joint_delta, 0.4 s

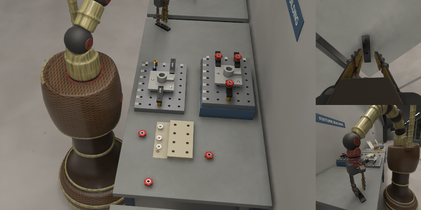R joints -64 53 20 57 0 51 104, 361 680 51, 0 -1 -100, -64 -77 1, 42. Torso joints 269. Base. Camera 494 -1280 1427, -5 67 -74, 100 8 0

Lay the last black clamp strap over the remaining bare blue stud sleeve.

R501528495478500499486500 B500500500
